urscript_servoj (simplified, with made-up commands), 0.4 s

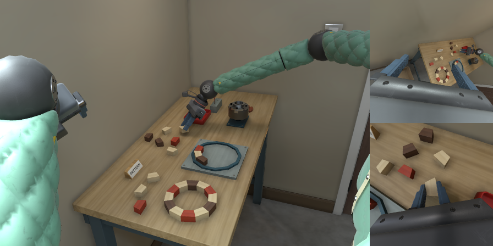R joints 72 61 -97 79 -66 36 -48, 882 -491 863, 41 45 -80, 74 -67 0, 27. L joints 38 43 -11 127 -113 90 32, 711 254 1271, 57 -49 -66, -39 -87 31, 110. Torso joints 789. Base. Camera 227 547 1539, 47 -75 -47, -86 -51 -5
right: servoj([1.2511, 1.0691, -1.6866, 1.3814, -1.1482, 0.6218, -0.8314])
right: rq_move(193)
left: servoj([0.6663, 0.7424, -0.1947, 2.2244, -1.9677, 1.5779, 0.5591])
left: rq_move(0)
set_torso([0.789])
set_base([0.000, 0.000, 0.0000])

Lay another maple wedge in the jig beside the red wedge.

right: servoj([1.2901, 1.1668, -1.6950, 1.5875, -1.1850, 0.6722, -0.8583])
right: rq_move(255)
set_base([0.000, 0.000, -0.0003])
